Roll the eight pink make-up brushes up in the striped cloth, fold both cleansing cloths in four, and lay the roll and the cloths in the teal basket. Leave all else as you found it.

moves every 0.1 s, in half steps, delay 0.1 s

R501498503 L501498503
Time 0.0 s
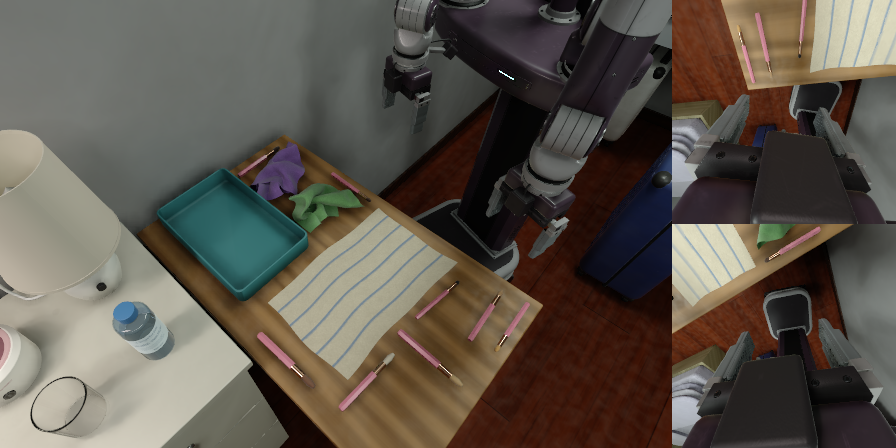C553 R534645432500600500450500586094e551528465 L577649355500600499450500586094e595529384

R498500504500496500500 L502500501
R495504502500490500493 L503504499500498500494
R488510501500482500500 L503512495500496500500
R481516502500472500495 L505518489500496500497
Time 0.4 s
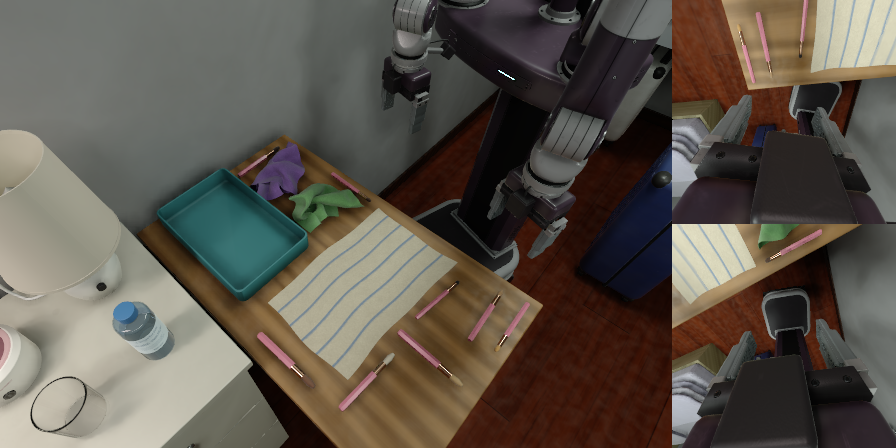C553 R532646432500600500443500582087e550529464 L578650355500600500448500586088e595531382

R477520502500466500500 L506522487500496500500
R477518502498464499496 L506524487500494500496
R479518503500464500500 L507522486497494501500
R477518502499464502495 L508522488498494499496
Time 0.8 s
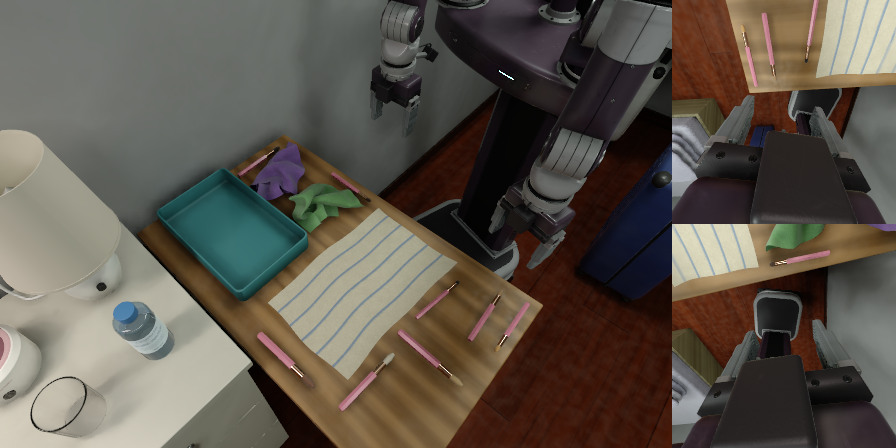C553 R527650432501600500424501565078e546533462 L579656351500600500445500584081e594535378

R477520502499464502500 L508522488500494500500
R477520502500464500495 L506522487500494500496
R477520502500464500500 L507522486497494501500
R477518502500466500495 L507522486498494499496
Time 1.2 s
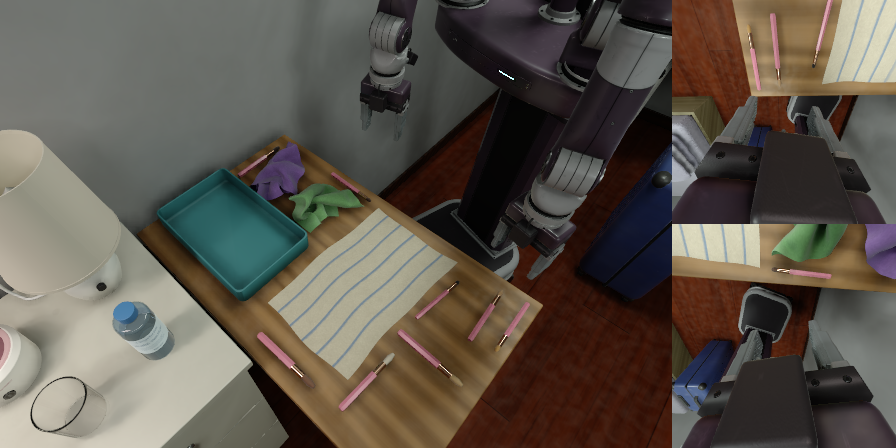C553 R522655432501600500409501542068e541537460 L581661348500600500441500581073e594540374

R479518503500466500500 L506522487500494500500
R477520502499464502495 L506522487499496502496
R477520502499464502500 L508522488499496502500
R477518502500466500495 L507522486498494499496
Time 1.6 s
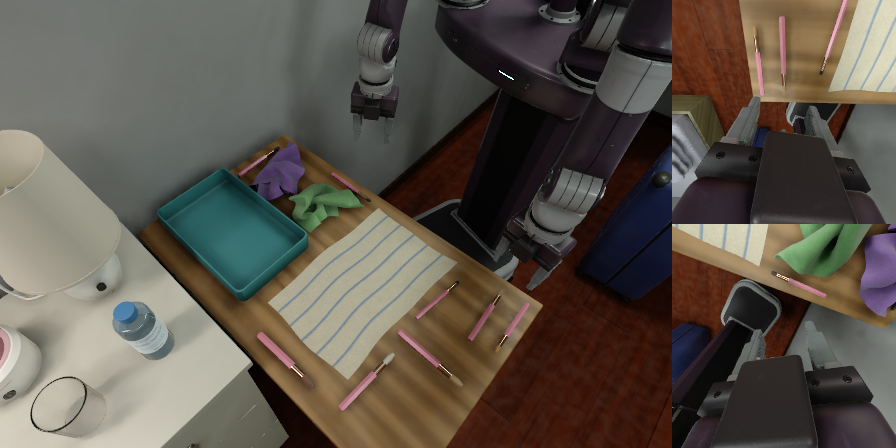C553 R517660432500600500401500516058e537542459 L582666344499600500438500579065e594545369

R477518502500466500500 L507524486498494499500
R477520502497464501496 L506522487500494500496
R477520502497464501500 L506522487500494500500
R477518502500466500495 L506522487500494500496
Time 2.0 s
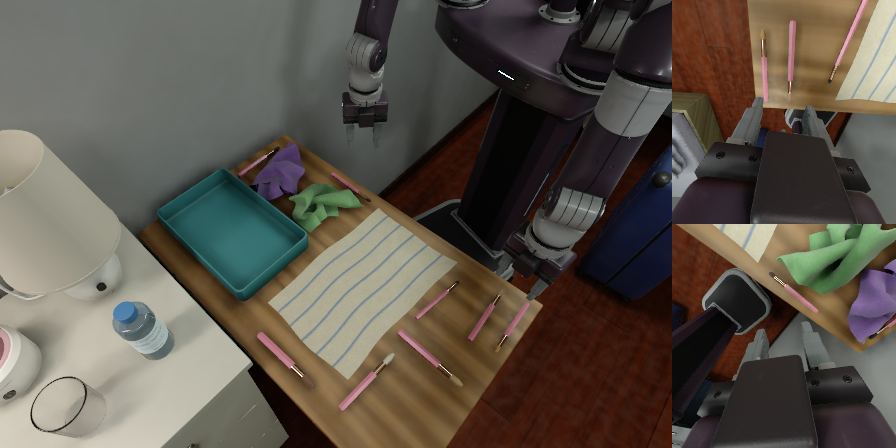C553 R511664431500600500401500489049e533546458 L583672341500600500435500576057e594550366

R477518502500466500500 L506522487500494500500
R477518502499464502495 L507522486498494499496
R479520503499464502500 L507522486497496501500
R480524504500464500497 L508522488499496502496
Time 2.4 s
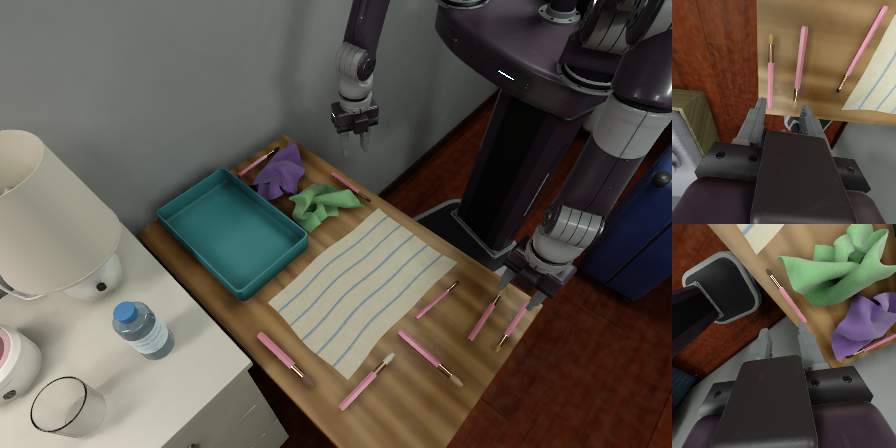C553 R506669431500600500408500460036e529551457 L585678337500600500431500573045e595555362

R483528503500464500500 L506522487500494500500
R487534503499466502497 L507522486500494500497
R490540502499466502500 L507522486498494499500
R492542503500464500500 L506522487498494499500
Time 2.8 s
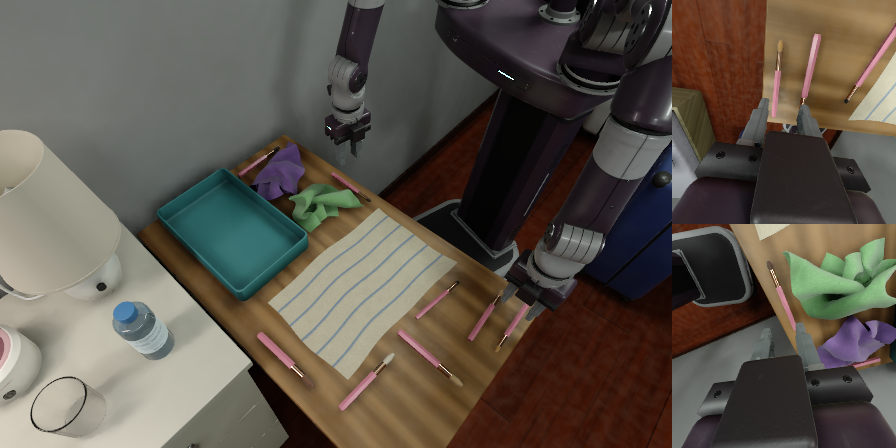C553 R503676431500600501420501440033e526558456 L586683334500600500429500570042e596561359

R494536504498470499500 L504518491
R496524504497480501500 L505512494499496502500
R496512503499488502500 L504506497
R501504503 L502500501500500500497
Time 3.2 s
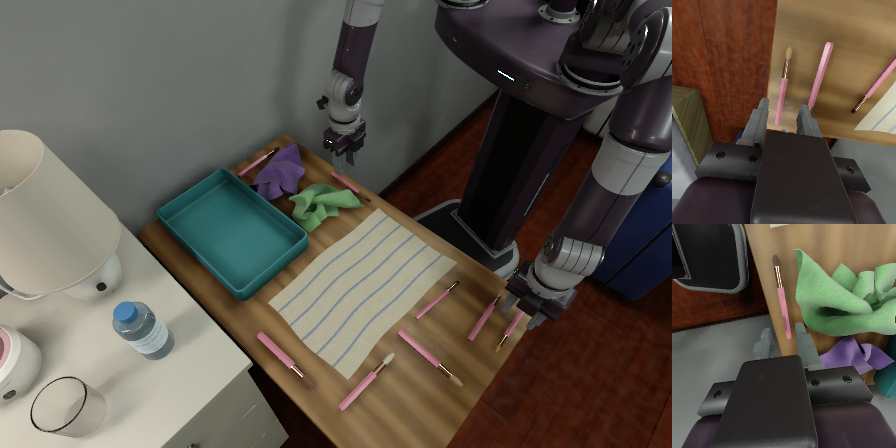C553 R502682431500600500432500427033e524563455 L587686332500600500427500568042e596564358

L501498503500500500497
L501498503
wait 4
R500498504 L500496504
R500496504 L502494505
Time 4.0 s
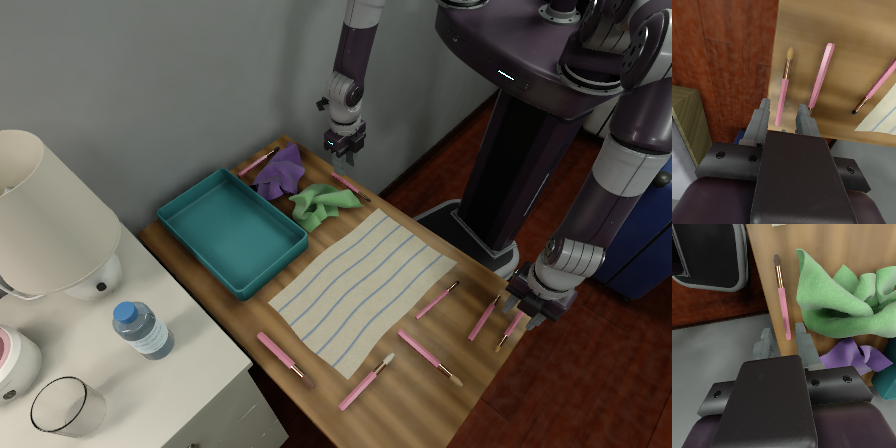C553 R502683431500600500432500427033e524564455 L587686332500600500427500568039e596564358

hold
hold
R501504503500500500497 L500500500
R502524501 L500514500
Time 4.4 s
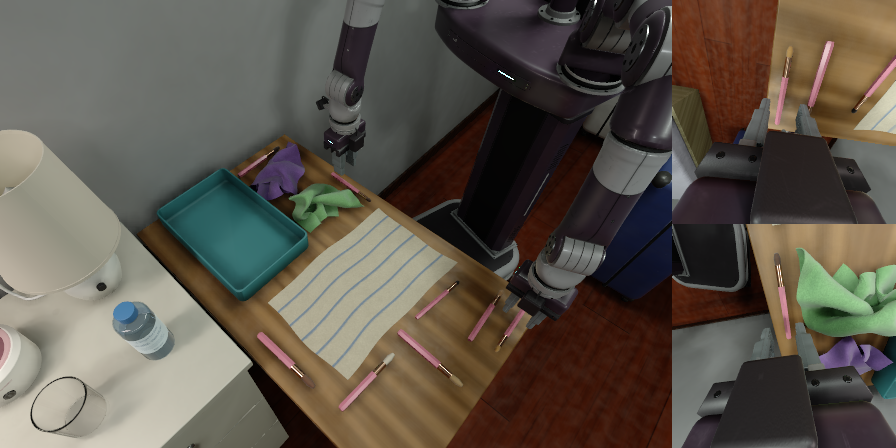C553 R502683432500600500432500427030e524564455 L587686332500600500427500568039e596564358

R501544498 L500530500498500499497
R502554496 L503538499
R501552498 L501534498
R502530501 L500520500
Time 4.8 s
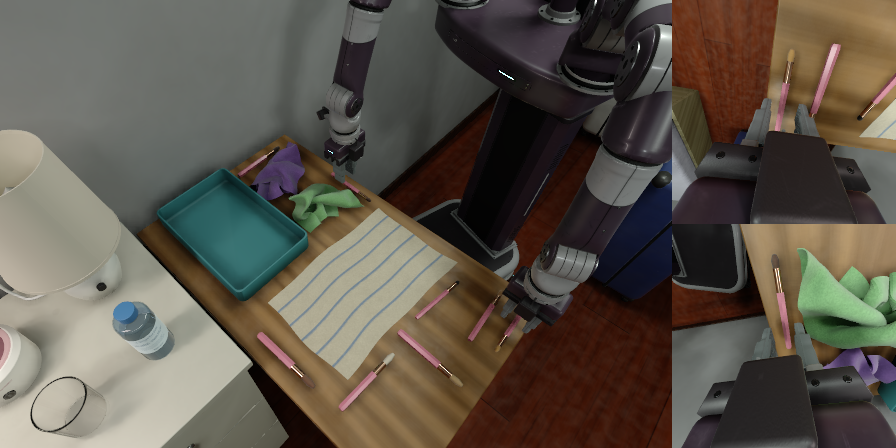C553 R502692431500600501432501427030e523574453 L587693332500600500427500568036e596571356

R501508503 L501504503500502500500
hold
hold
hold
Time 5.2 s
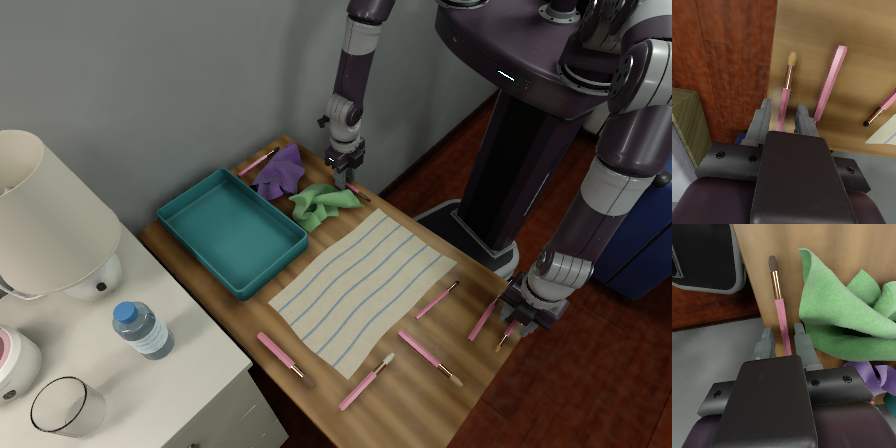C553 R502695431500600500432500427030e523575452 L587695332500600500427500569036e596572356

R500500500 L501500503
L501500503
R501502503 L501502503
R501504503 L501502503
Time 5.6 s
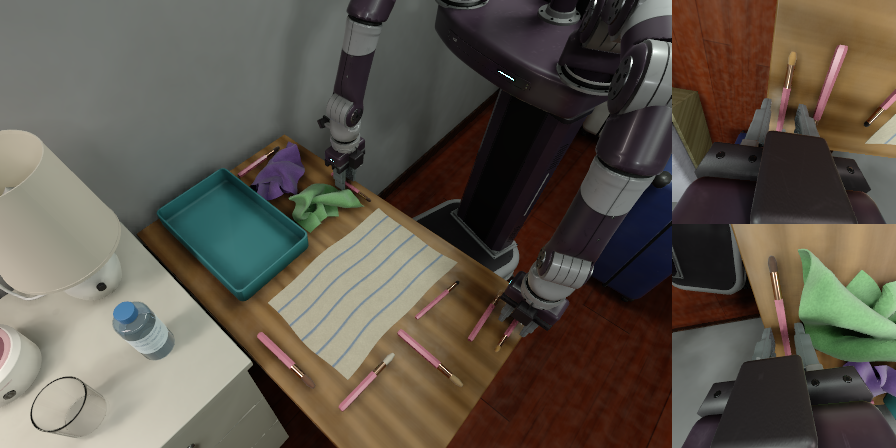C553 R502695431500600500432500427030e523575452 L587695332500600500427500569036e596572356

R501504503 L501504503
R499504502 L502504501
R499504502 L502504501
R501504503 L501502503
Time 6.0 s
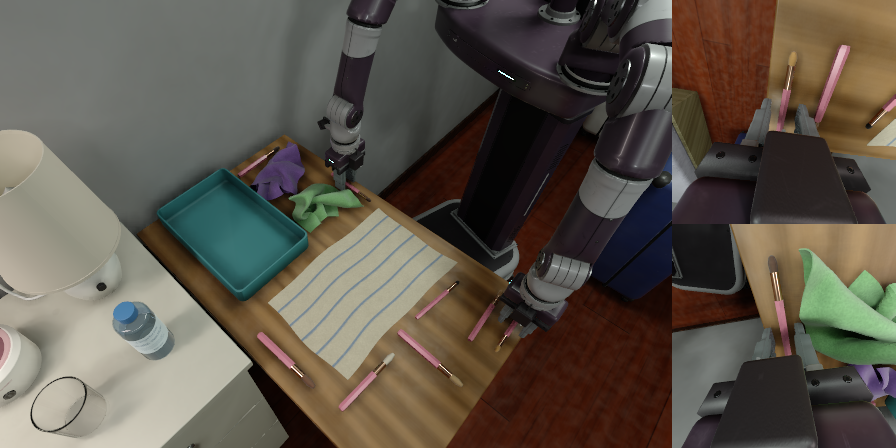C553 R502696431500600500432500427030e522576452 L587696332500600500427500569036e596574356

R501498503 L501496503
hold
L499496502
hold
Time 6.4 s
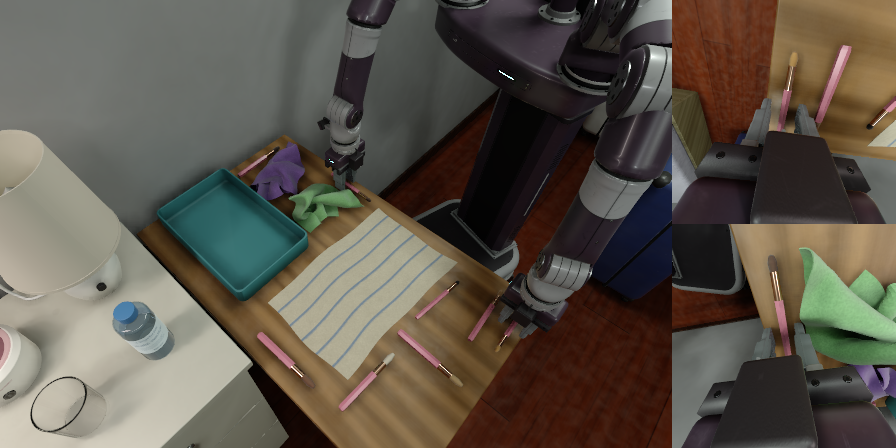C553 R502696431500600500432500427030e522576452 L587696332500600500427500569036e596573356

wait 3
L501498503
L501500503
hold
L501502503
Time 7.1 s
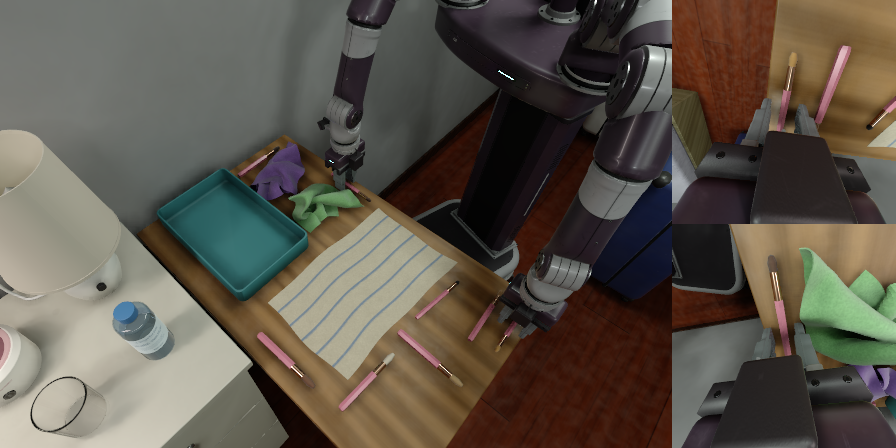C553 R502696431500600500432500427030e523576452 L587697332500600500427500569036e596574356

L501502503
L501502503
L501502503
L501498503
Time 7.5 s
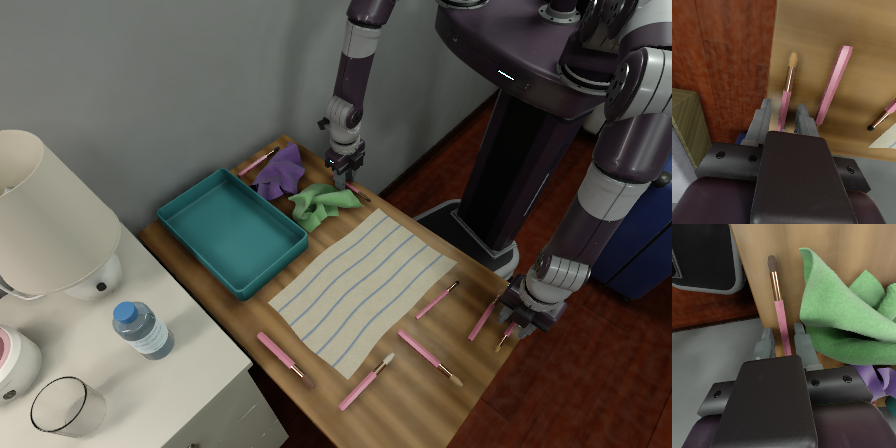C553 R502696431500600500432500427030e523576452 L587697332500600500427500569036e595574355

hold
hold
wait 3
L499496502
R501496503500500500497 L499494502500500500497
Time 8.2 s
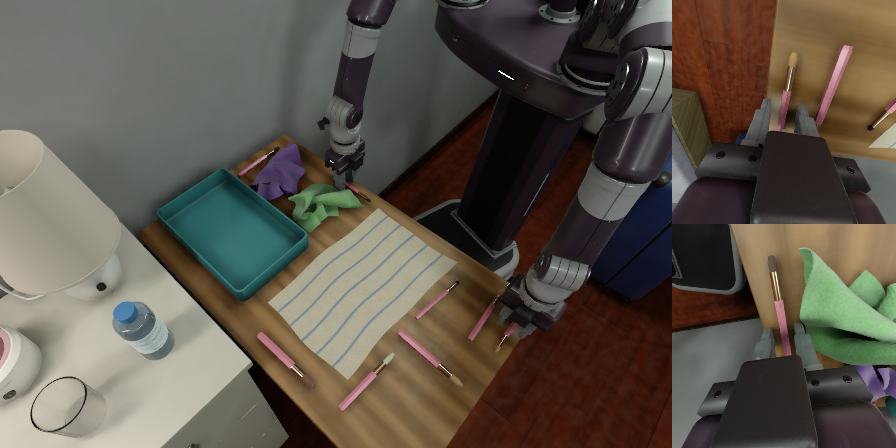C553 R502696431500600500432500427030e523576452 L587697332500600500427500569036e595574356

hold
R501498503500500500497 L501498503500500500497
L501498503500500500497
R499498502500500500497 L501498503500500500497
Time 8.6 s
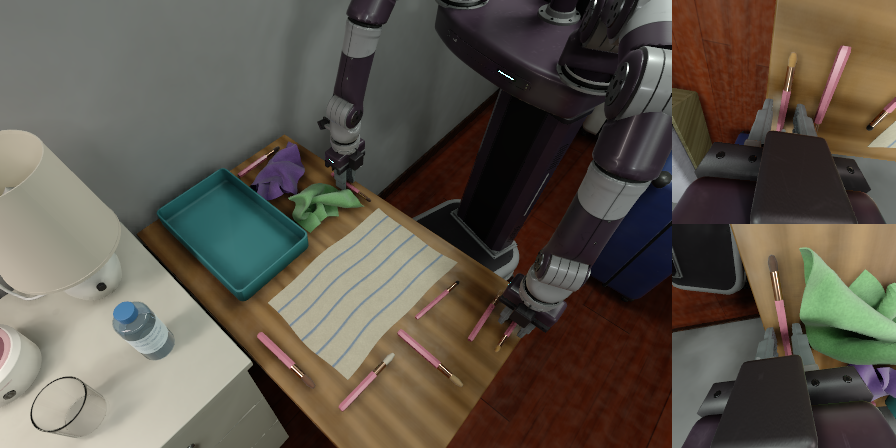C553 R502696431500600501432501427024e523576452 L587697332500600500427500569030e595574356

L501498503498500499497
R501498503500500500497 L501498503498500499497
L501496503500500500497
R502498501500500500497 L502496501500500500497
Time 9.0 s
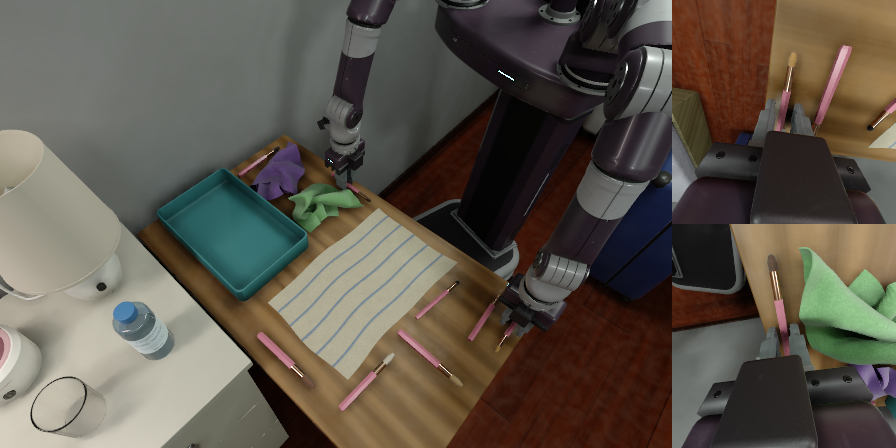C553 R502696431500600501432501427018e523576452 L587697332501600500427501569024e595574356

L502498501499500502497
R501498503497500501497 L501498503499500502497
L501498503500500500497
R501498503500500500497 L499496502500500500497
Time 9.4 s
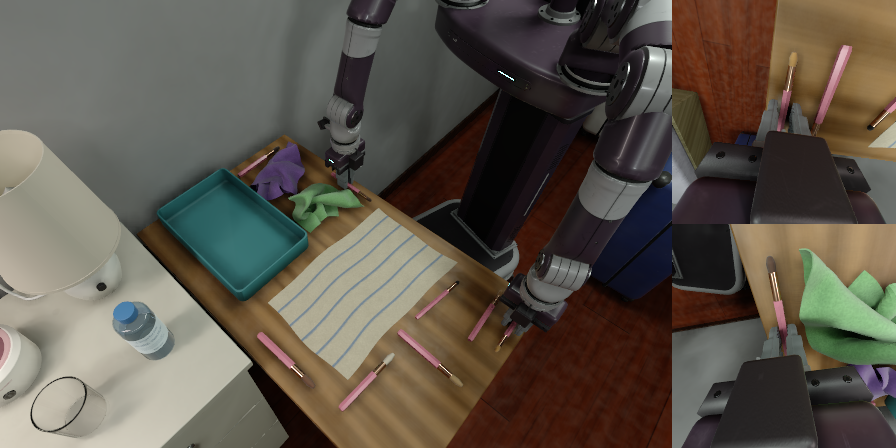C553 R502696431500600500432500427011e523576452 L587697332500600500427500569017e596574356

R501500503 L499498502500500500497
L501498503500500500497
L501498503500500500497
R501500503500500500497 L501498503500500500497
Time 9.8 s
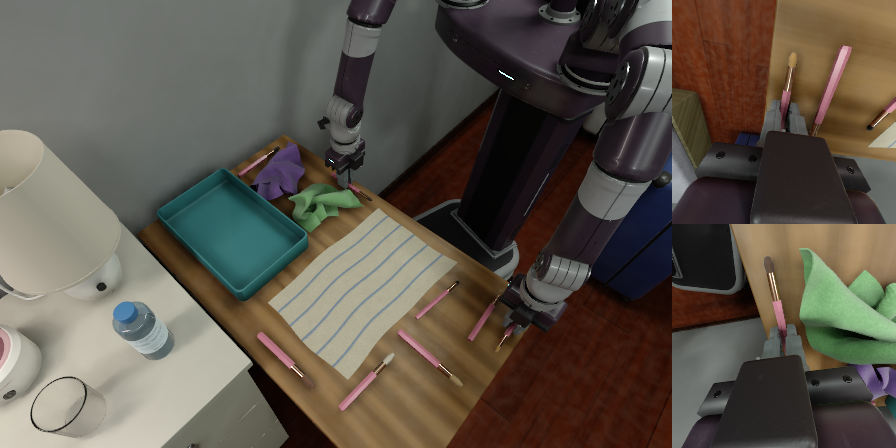C553 R502696431500600501432500427011e523576452 L587697332500600500427500569012e595574356

L501498503500500500497
hold
hold
L501498503500500500497
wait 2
R501496503 L501480503
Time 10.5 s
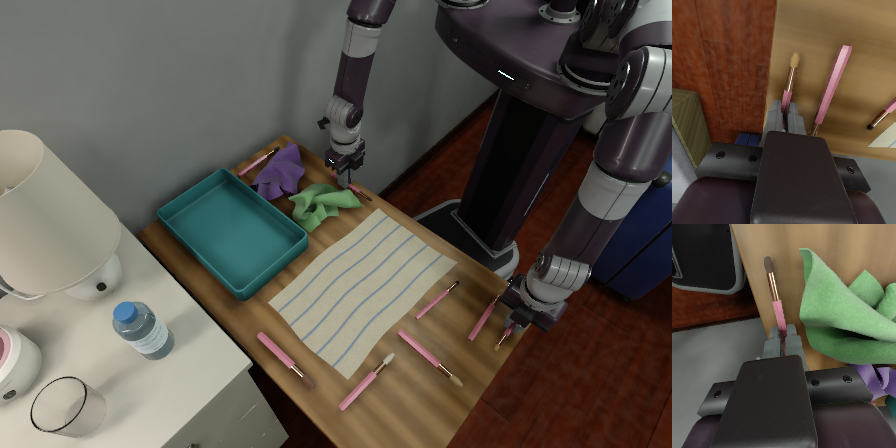C553 R502696431500600501432501427010e523576452 L587697332500600500427500569010e596574356

R501490503 L501460503
R499480502 L498436504498502499500
R501476503 L493422510500508500500
R501474503 L484440519500518500500
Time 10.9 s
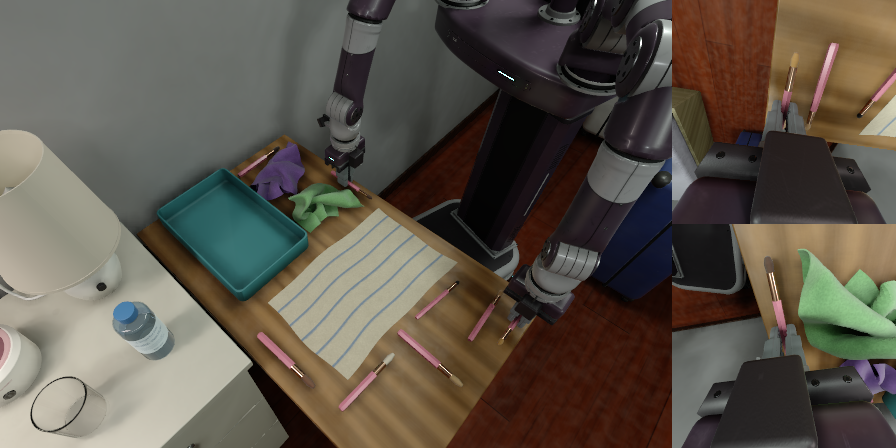C553 R502693431500600501432500427010e523573453 L587685332500600499429501570010e596563359

R501472503 L477468529500530500500
R501474503 L472486533500536500500
R499474502 L470490532502536501500
R499474502 L472492533502534501500
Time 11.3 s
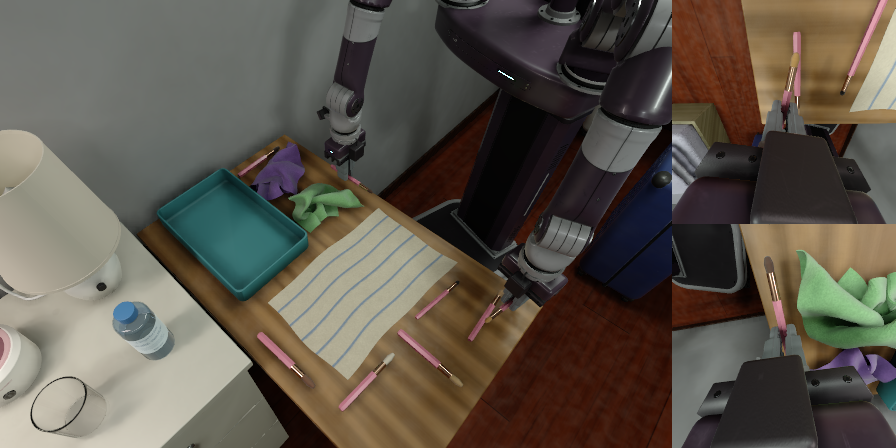C553 R502687431500600501432500427010e524568453 L581681338500600499448501585010e592558363

R501472503 L472492533500534500500
R502472501 L472492533500536500500
R502474501 L472490533500536500500
R505476498500502500500 L472490533500536500500
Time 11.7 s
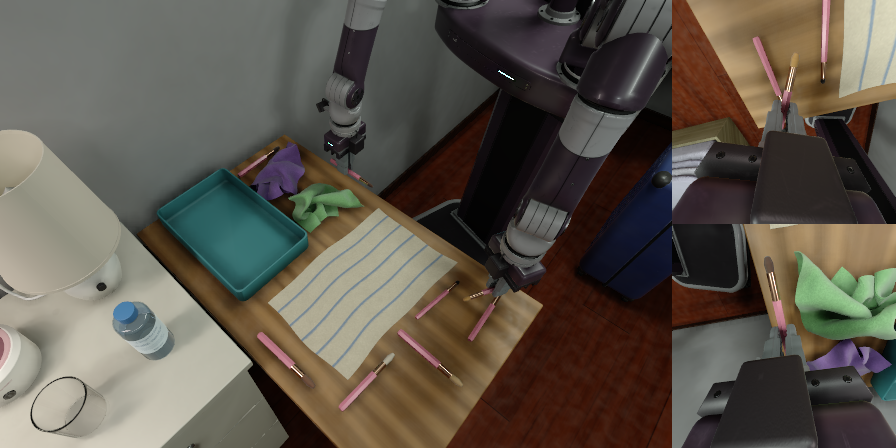C553 R502681430500600500432500427010e525563454 L574679346500600499475501597010e587556367

R508476497500506500500 L472492533500534500500
R512480495500508500500 L472492533502534501500
R515484492500508500500 L472492533502534501500
R519488489500508500500 L472492533500536500500
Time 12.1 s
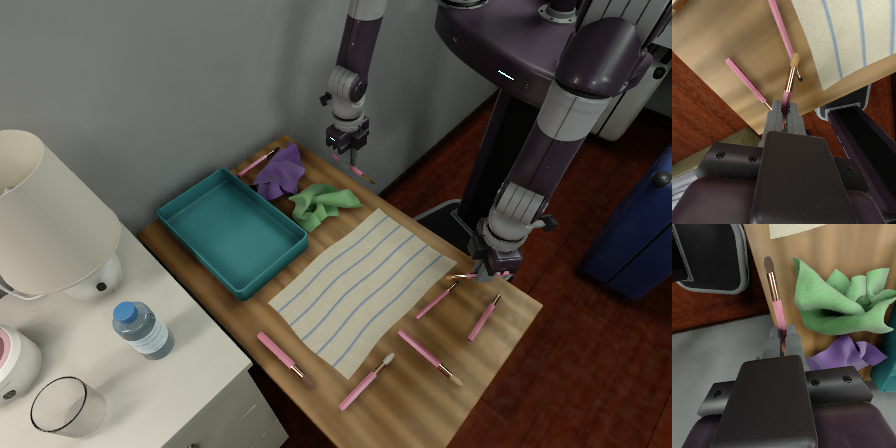C553 R504678429500600501428500430010e527560454 L568678352500600500498500600010e582554371

R516490490498508499500 L472492533500536500500
R516492490498510499500 L472492533502534501500
R518492491500510500500 L472492533501534503500
R518492491500510500500 L472492533499536502500
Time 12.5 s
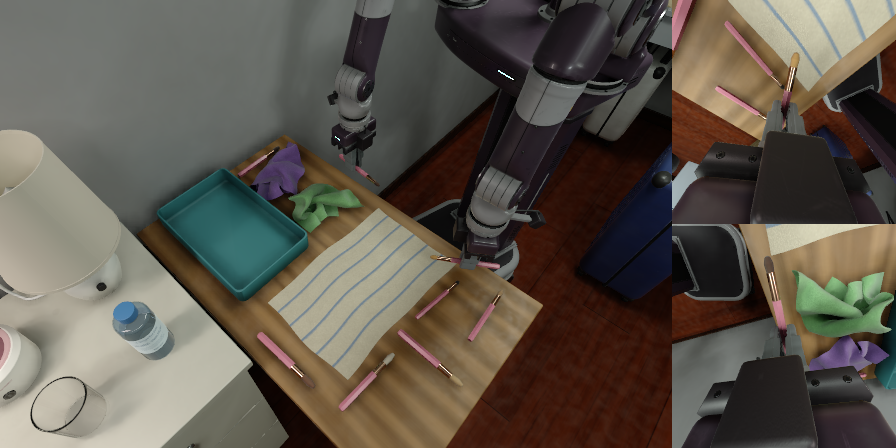C553 R508676426500600500423500436010e530558453 L562676358500600500524500597010e577553376

R516492490500508500500 L472492533500536500500
R516492490500508500500 L472492533500534500500
R516492490498510499500 L470492532500534500500
R518492491498510499500 L472492533502534501500
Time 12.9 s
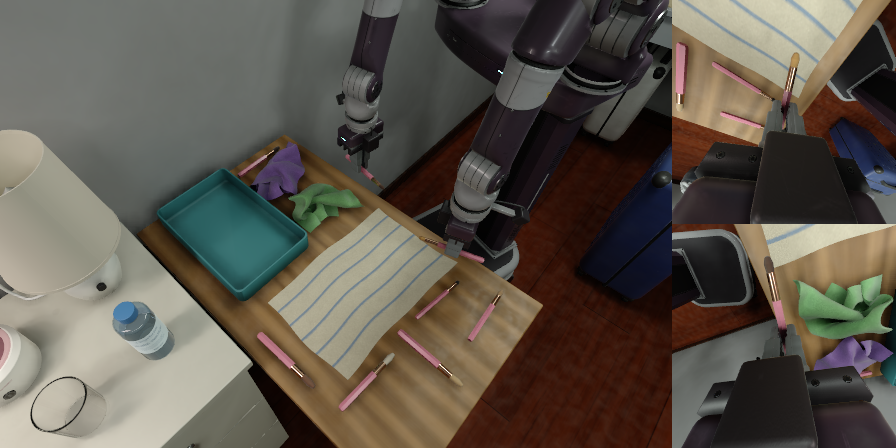C553 R511675424500600500419500441010e532557451 L556675365500600499549500587010e572552381

R518492491500510500500 L472490533502536501500
R516492490500508500500 L472490533500536500500
R516492490500508500500 L473492531499534502500
R513494493500508500500 L478494525501526503500
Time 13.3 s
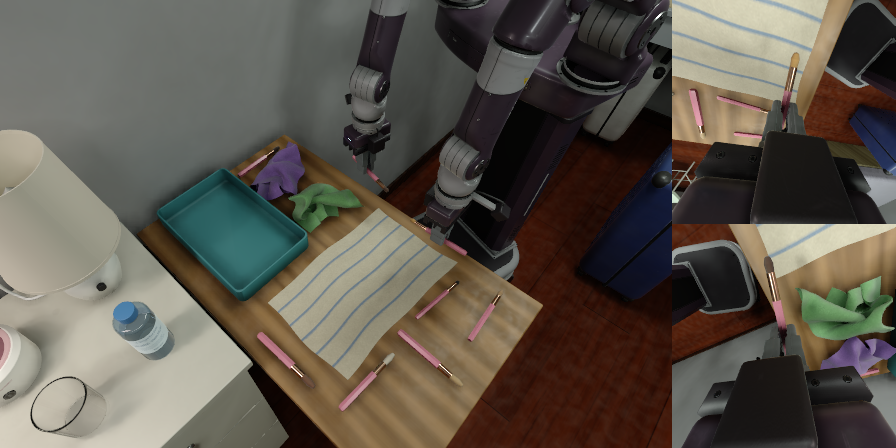C553 R515673421500600500415500447010e535556450 L549674372500600499570500571010e569550387

R509494496 L487496518502516501500
R505496498 L493496510500508500500
hold
hold
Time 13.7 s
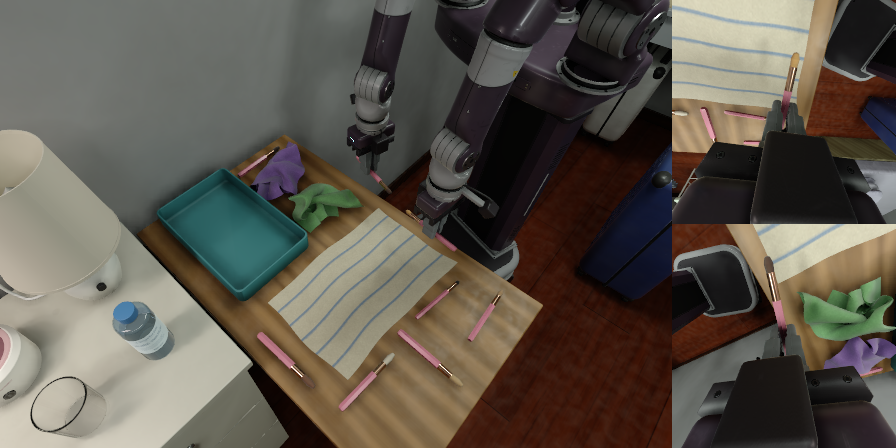C553 R516673420500600500414500449010e536555450 L547673374500600500576500565010e568550389

hold
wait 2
B506501504
B516503511
B527506518
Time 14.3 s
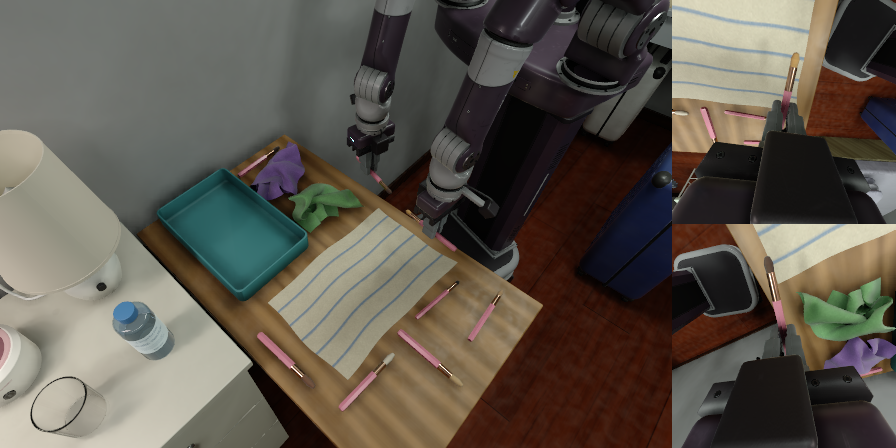C553 R516672419500600500415500448010e534556446 L547673373499600500575501566010e567550386

B537508525
B546510531
L499502497 B553511536
B557512539
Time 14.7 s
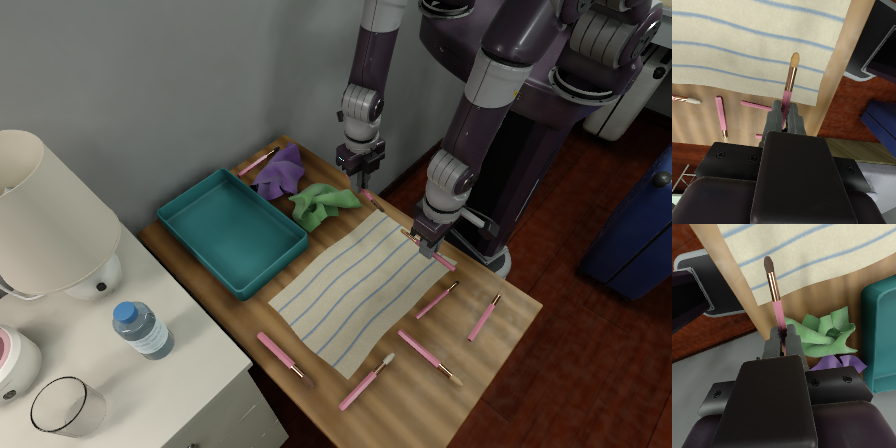C553 R506673395500600500420500440010e523556427 L542673352500600500569500573010e561550369

B558513540
B557513539
B554512537
B550511534
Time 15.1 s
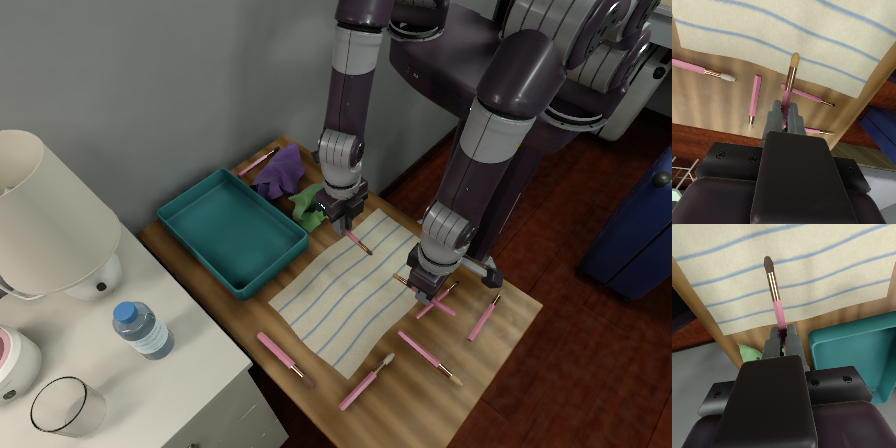C553 R498673369500600500427500432010e511555399 L539674330500600500561500579010e555550347

B543509529
B533507522
B522504515
B511502508
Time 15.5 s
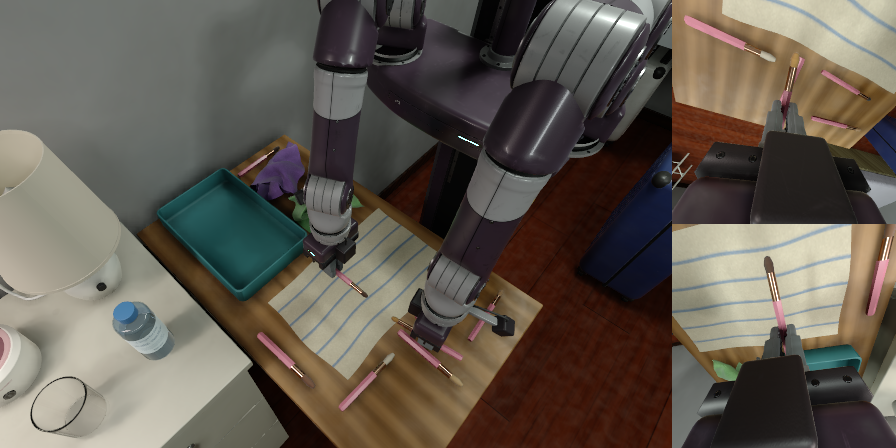C553 R495673349500600500432500426010e506555382 L538674313500600500554500584010e554550333

hold
hold
hold
hold
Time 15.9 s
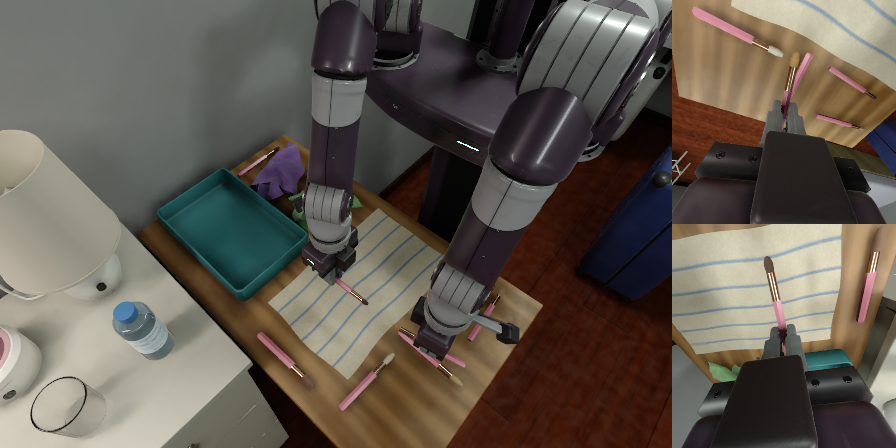C553 R495672348500600500433500426010e505555381 L539673312500600500553501585010e554550332

R496512498
R497526501
R498544504
R496558503
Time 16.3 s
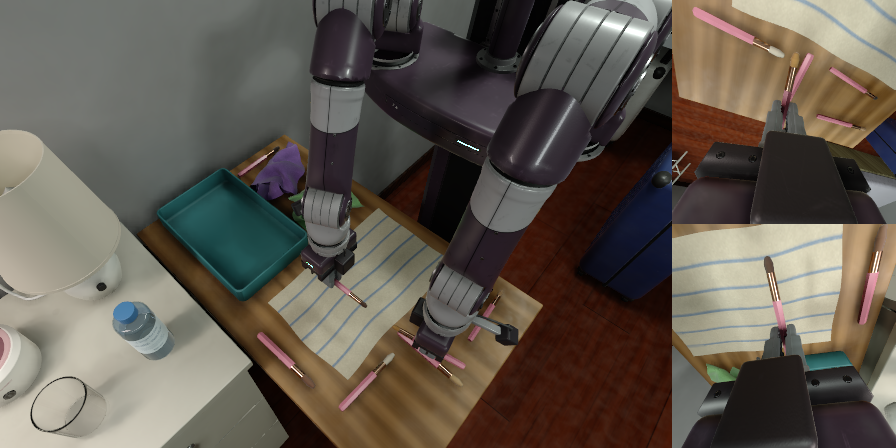C553 R494678347500600500433500426010e504560379 L538673312500600500553500585010e553550332

R496566500500502500500
R496564500
R497550501
R497532501
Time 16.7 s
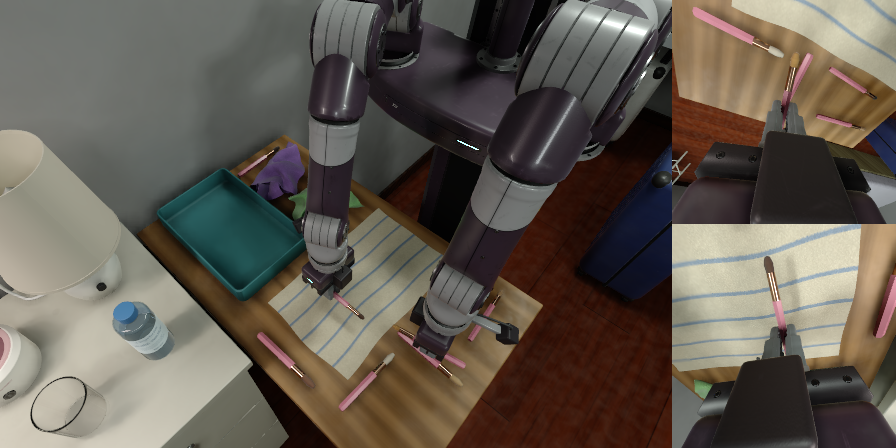C553 R493691347500600501432501426010e503572376 L538673312500600500553500585010e553550332

R499514502
hold
hold
hold
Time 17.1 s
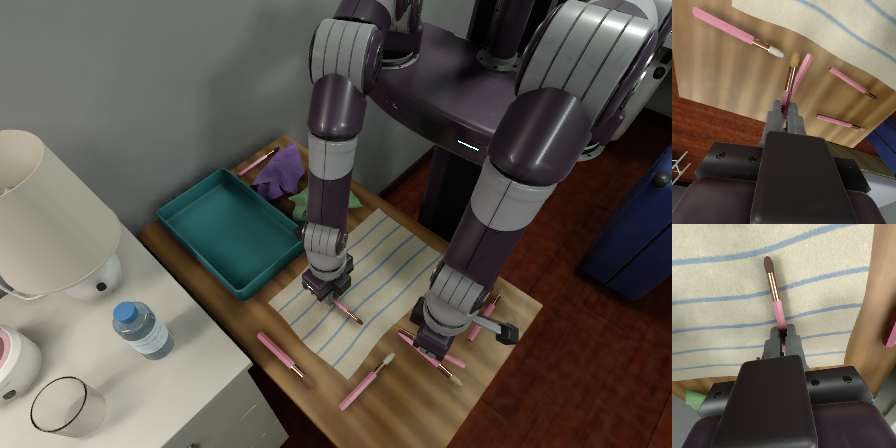C553 R493694347500600501432500426010e503574376 L538673312500600500553500585010e553550332

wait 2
R501500503
R501502503
R501504503
R501504503
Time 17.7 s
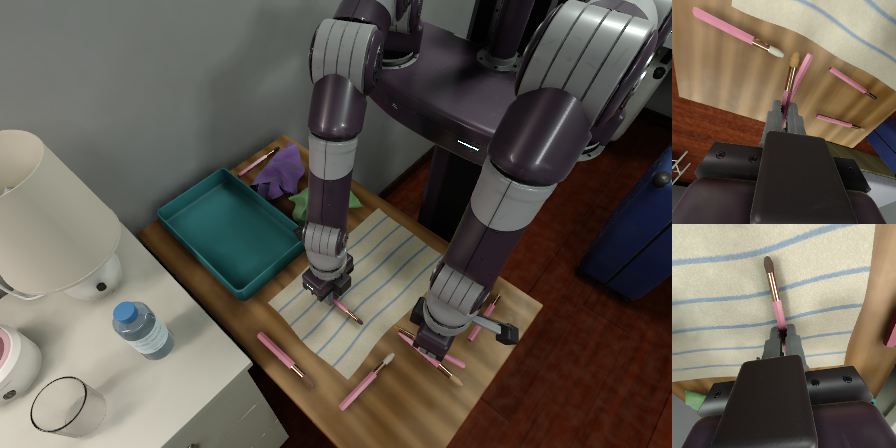C553 R493694347500600501432500426010e503575376 L538673312500600500553500585010e553550332

R501504503
R501504503
R501504503
R501502503
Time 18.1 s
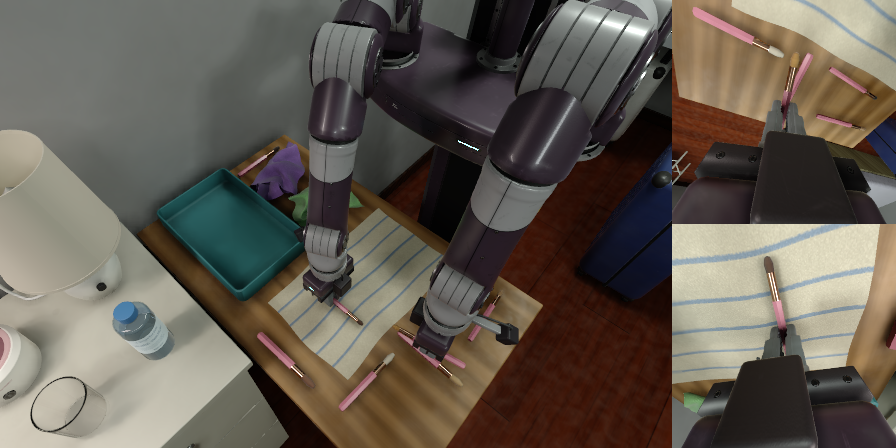C553 R493696347500600501432501426010e503576376 L538673312500600500553500585010e553550332

R501500503
hold
hold
R501500503500500500512
R499498502
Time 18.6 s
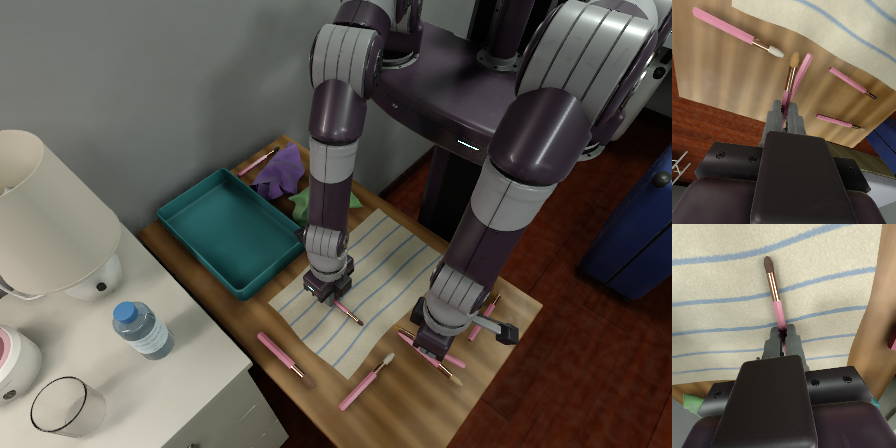C553 R493696347500600500432500426016e503576376 L538673312500600500553500585010e553550332

R499498502
hold
R501498503
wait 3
R499482502 L496498507500502500500
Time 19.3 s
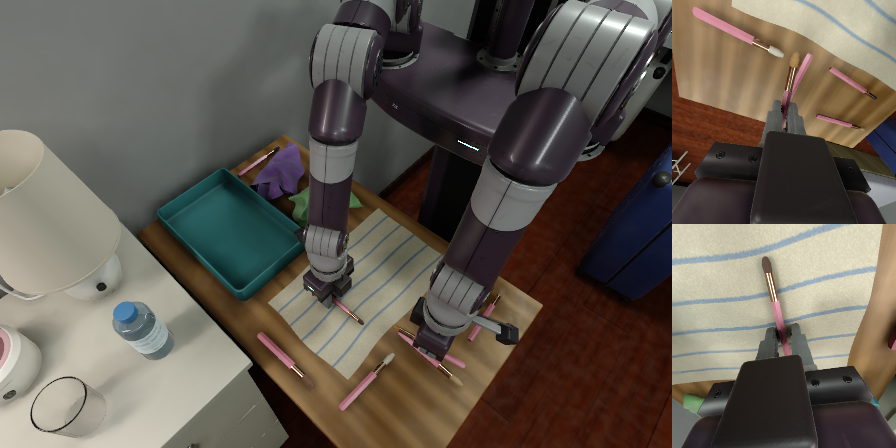C553 R493695347500600501432501426022e503576376 L538673312500600500554500584010e553550332

R500462504 L490500511500506500500
R498440513500504500500 L482502518500510500500
R495424524500510500503 L475502523500510500500
R489428548500520500500 L472502524500510500500
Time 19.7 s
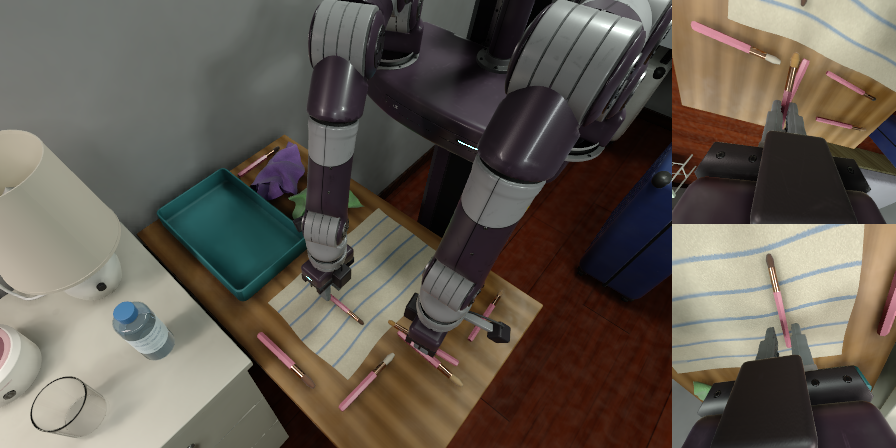C553 R493684349500600500430500429025e503564379 L535674315500600500558500581010e550551334

R485440571500526500503 L472504524500510500500
R480450580500530500500 L473506527500508500500
R477456582500532500500 L476506526500506500500
R470470581502534501500 L476506526
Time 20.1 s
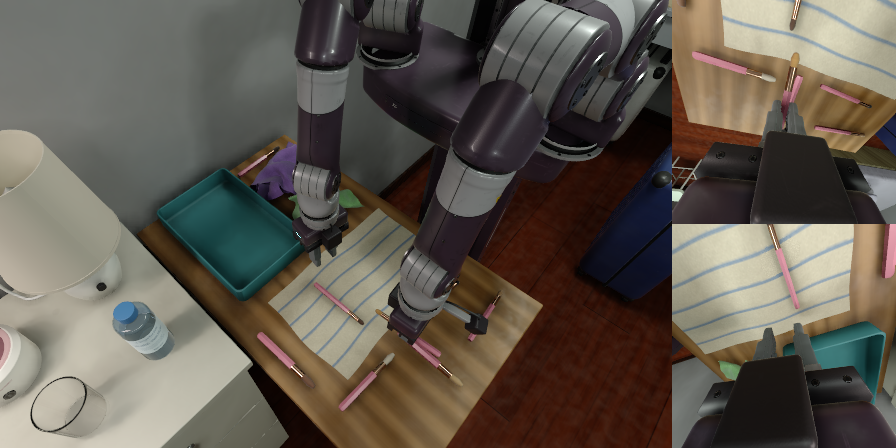C553 R489673365500600499416499445028e499550388 L529676320500600500563500577010e546552337

R465484579503536504500 L474506525499502502500
R460494579503536504500 L474508525499502502500
R459498578502536505503 L475506523500502500500
R459498578502536505500 L474506525500502500500
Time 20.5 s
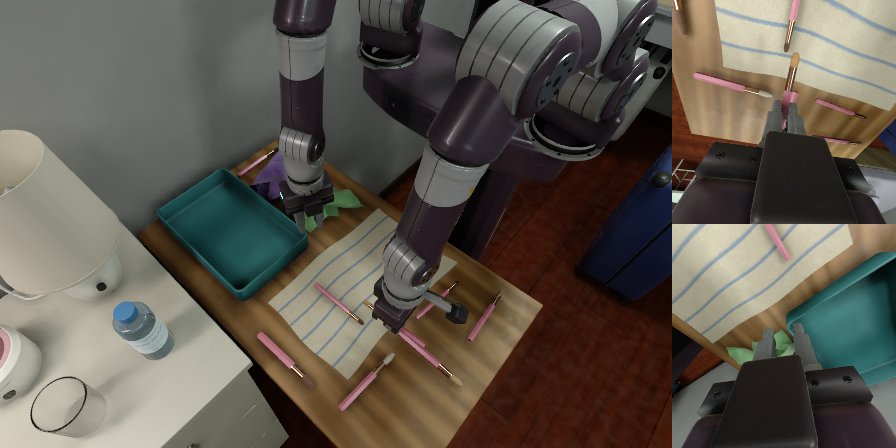C553 R479671384497600500404497472031e492546397 L522678325500600500564500576010e541554341

R459498578502536505500 L476506526
R459496578502536505500 L477508524500502500500
R459496578504534506500 L477506524
R459496578504536504500 L476506526501502503500
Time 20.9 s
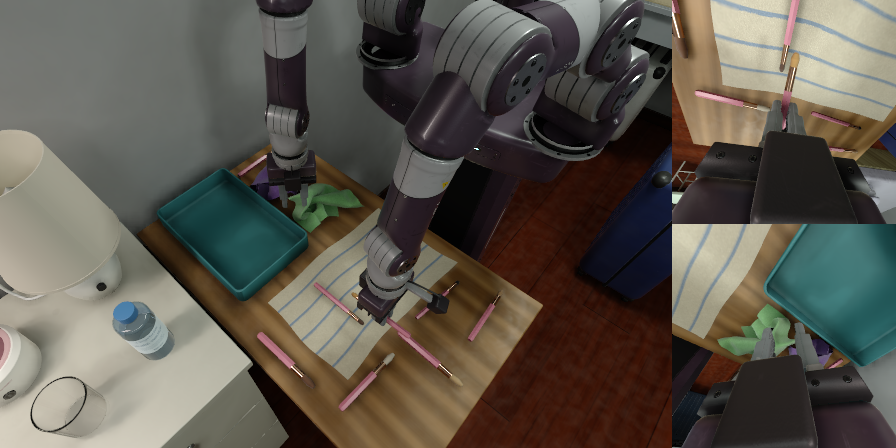C553 R471671398494600501400494494031e487546410 L517679330501600500565500576010e537556345

R459496578502536505500 L476508526501502503500
R459498578502536505500 L475508523500502500500
R459498578504536506500 L475506523500502500500
R459496578504536506500 L477508524
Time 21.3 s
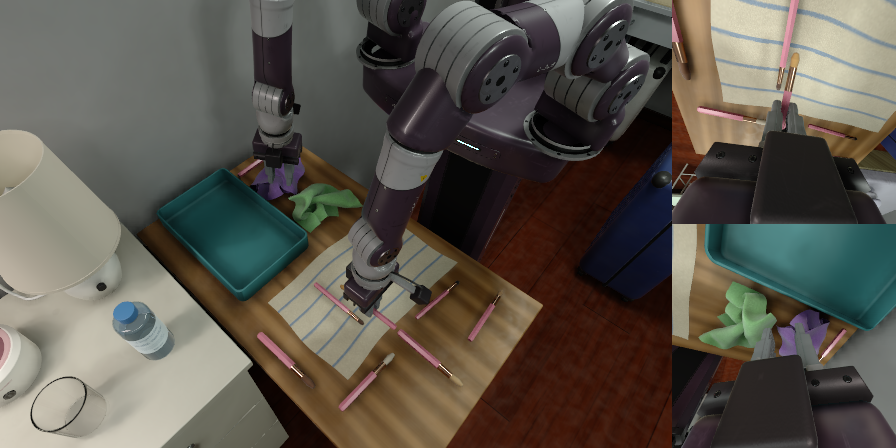C553 R462671415492600504403491521031e484547422 L512681335500600500566500575010e533559349

R460496576502536505503 L477508524500502500500
R460496576502536505500 L477508524
R457496577504534506500 L478510522499502502500
R457504577504534504500 L478514521501502503500
